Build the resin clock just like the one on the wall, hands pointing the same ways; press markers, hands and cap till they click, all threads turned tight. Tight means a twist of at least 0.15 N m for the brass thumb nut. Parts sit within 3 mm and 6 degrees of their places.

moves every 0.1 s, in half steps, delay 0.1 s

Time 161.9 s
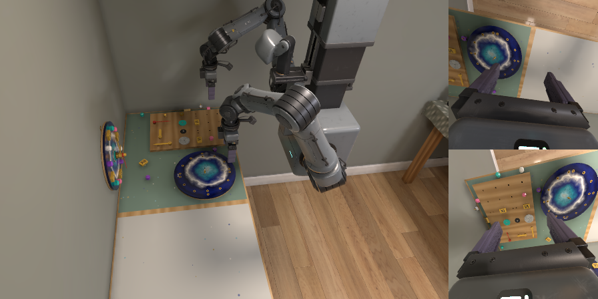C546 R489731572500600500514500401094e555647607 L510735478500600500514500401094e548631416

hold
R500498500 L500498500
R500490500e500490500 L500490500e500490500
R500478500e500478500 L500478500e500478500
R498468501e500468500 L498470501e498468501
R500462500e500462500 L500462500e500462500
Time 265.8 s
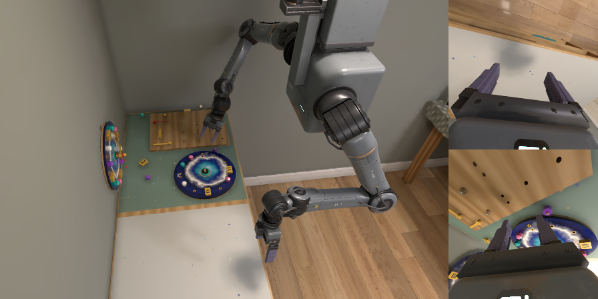C546 R483794560468594487592528473053e536678619 L541770392494598481521482404094e633722416

R450502613540486487500
R451502614539486486500e464500479
R450502613539484486500e458502474
R449502616541484484500
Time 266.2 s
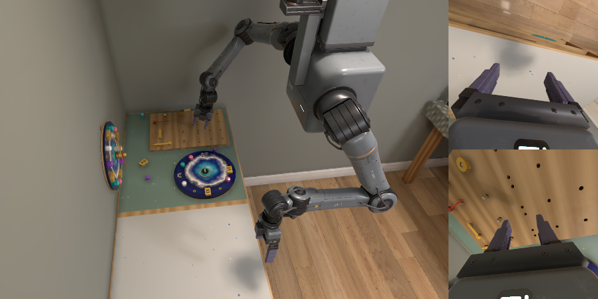C546 R473794585477597512597524491053e530677617 L541770392494598481521482404094e633722416

R451504614540486483500
R453504613540486483500
R451504612538484484500
R455512604535486486500
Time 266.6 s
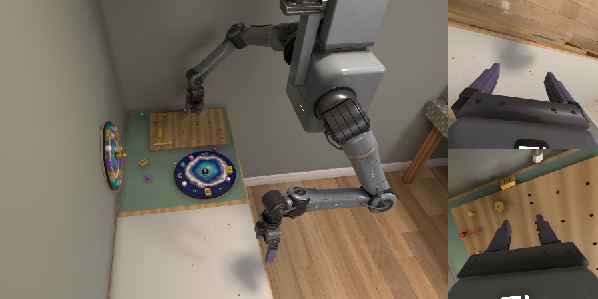C546 R462794611486591538599511508053e521680609 L541770392494598481521482404094e633722416

R463522590527490490500
R476526558517494492500
R488524531508496497500
R496516511
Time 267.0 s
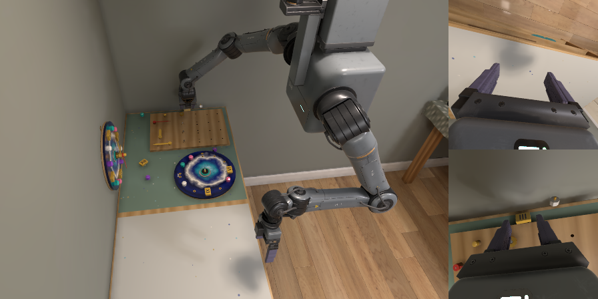C546 R454798630491583555599500517053e513686598 L541770392494598481521482404094e633722416

hold
hold
hold
hold
R499516508
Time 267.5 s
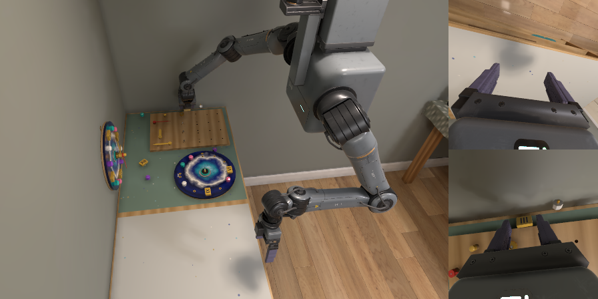C546 R453800632490583555598500518053e513688596 L541770392494598481521482404094e633722416

R498530514498500501500
R500530513
R498518511
R498508507
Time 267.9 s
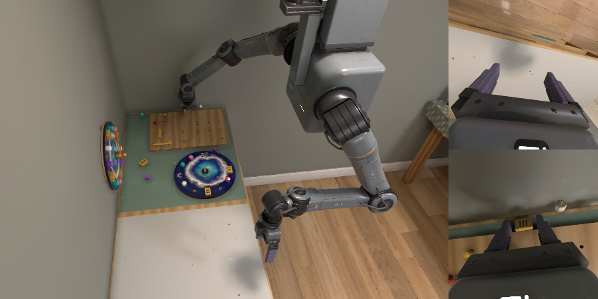C546 R453804634490583555598500518053e512692592 L541770392494598481521482404094e633722416

hold
hold
R500500500500500500460
R500500500500500500460
R499500498500500500460
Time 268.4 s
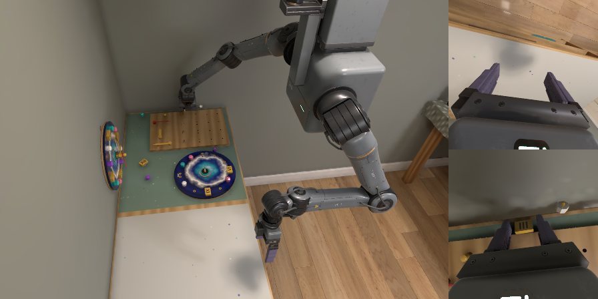C546 R453805635490583555598500518053e512693591 L541770392494598481521482404094e633722416

R499500498500500500460
R500500500500500500490
R500500500500500500490
R500500500500500500490
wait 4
R500486500
R500472497500498500500
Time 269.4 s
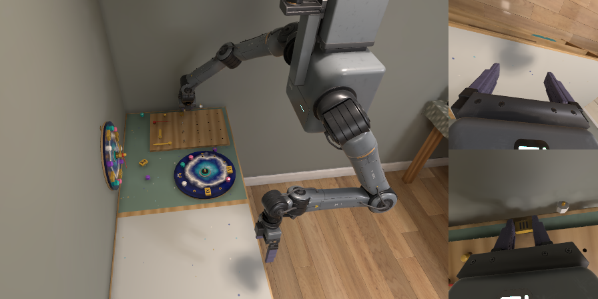C546 R453805635490583555598500518037e512693591 L541770392494598481521482404094e633722416

R503462480500490503500
R510458460498480504500e524440569
R515460444496470505500
R520470420496458508500
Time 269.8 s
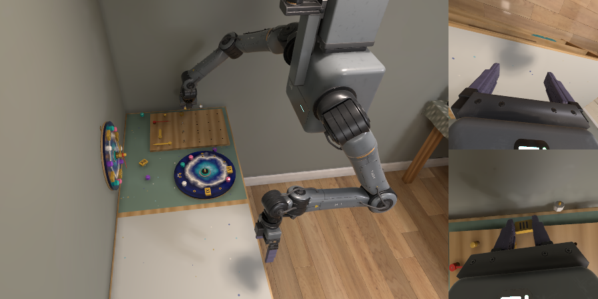C546 R454798630484583554597502525037e515684602 L541770392494598481521482404094e633722416

R528480394497446512500
R533486380496442515500
R533488378496442515500
R532488376500442517500e520486517
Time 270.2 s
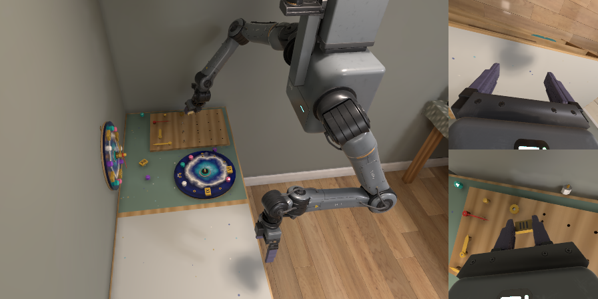C546 R459792609459582541580510559037e525675614 L541770392494598481521482404094e633722416

R530490377504442519500e504498502
R530490380507446522500e498522491
R531490384511450524500e502548483
R531492389515452526500e502568473
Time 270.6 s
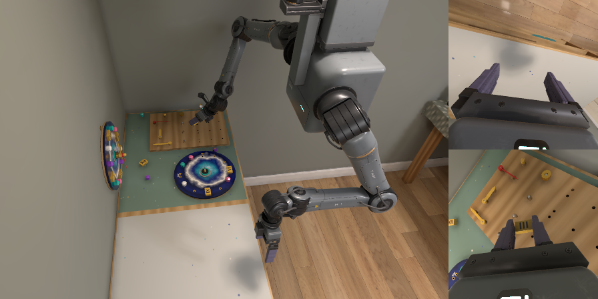C546 R466789583436574521548517586037e527675616 L541770392494598481521482404094e633722416

R528492391517454530500e503586460
R530492387518454534500e513600450
R535494384519454536500e529606446
R533504395520460533500e538598447
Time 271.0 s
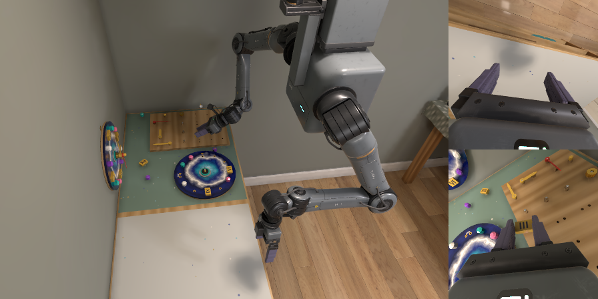C546 R473787559418557503512512599037e529691609 L541770392494598481521482404094e633722416

R527516412516466528500e540582453
R515522444510478520500e534556465
R506524478e522532479
R502518496501498502500e511512492
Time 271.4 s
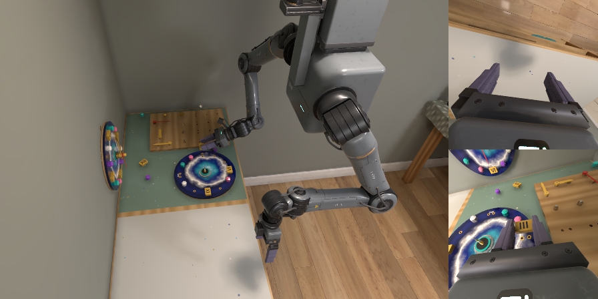C546 R479790540409540488487500599037e536708599 L541770392494598480521482404094e633722416

R500508500
hold
hold
hold
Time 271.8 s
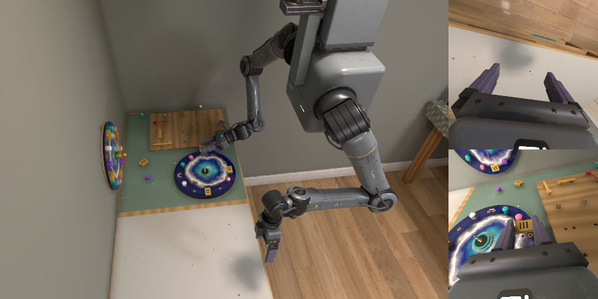C546 R479792540409540487486500599037e538710598 L541770392494598481521482404094e633722416

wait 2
R500516500
R500530500
R502534499
R500528500
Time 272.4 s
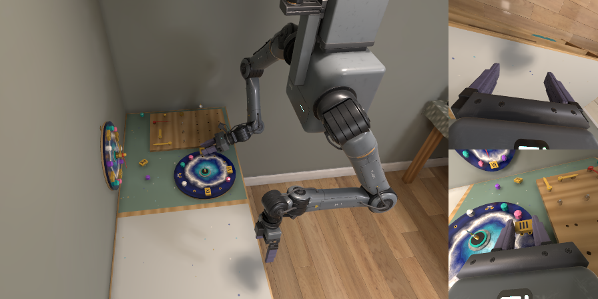C546 R479796540409540487486500599037e538712596 L541770392494598481521482404094e633722416

R500518497499500498500
R502512499
R501510502
R503510500
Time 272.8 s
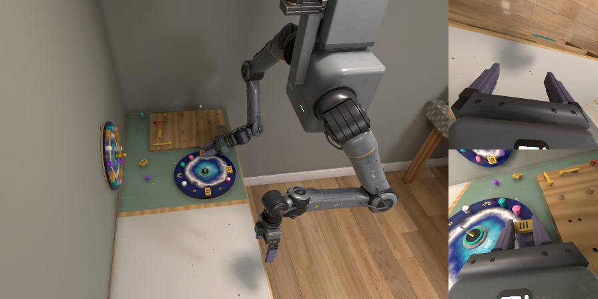C546 R479800540409540487486500599037e539714594 L541770392494598481521482404094e633722416

hold
hold
R503502500
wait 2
R503508500
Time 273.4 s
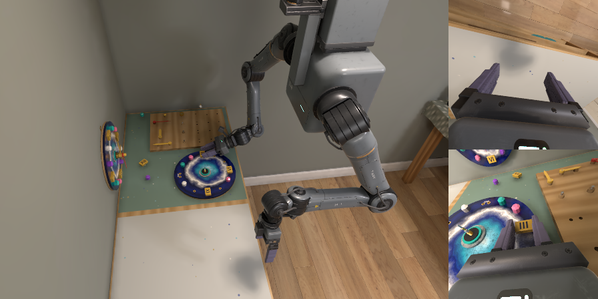C546 R479801540409540487486500599037e540715593 L541770392494598481521482404094e633722416

R503512500
R503518500
R503524500
R503524500
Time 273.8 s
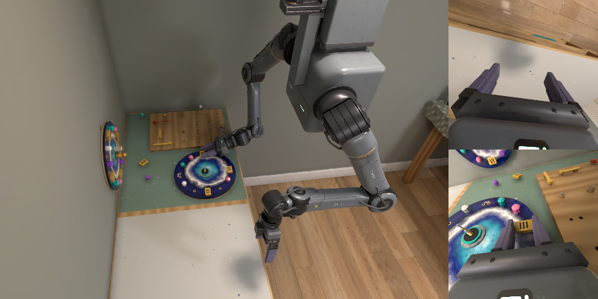C546 R479802540408538487486501599037e540716592 L541770392494598481521482404094e633722416

R503526500
hold
R503526500
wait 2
R502500499500500500500
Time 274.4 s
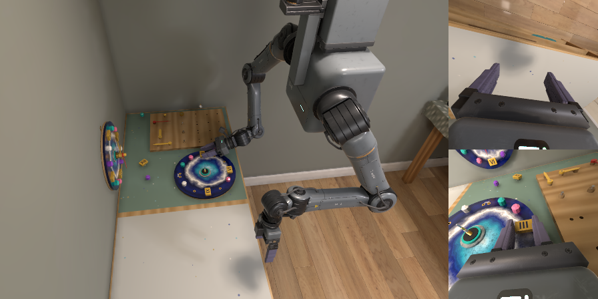C546 R479802540408537486486501599037e541716591 L541770392494598481521482404094e633722416

hold
hold
hold
R500500500
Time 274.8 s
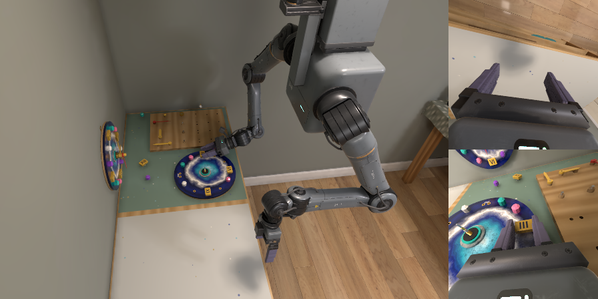C546 R479802540408537487486501599037e541716592 L541770392494598481521482404094e633722416

hold
hold
hold
R500500500500500500516
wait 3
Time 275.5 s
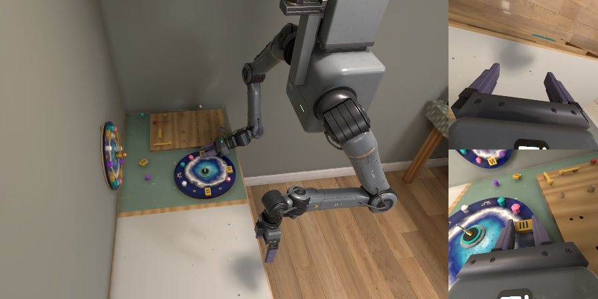C546 R479802540408537487486501599038e541716592 L541770392494598481521482404094e633722416

hold
hold
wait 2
R502488499504500495500
R502470503502502493500
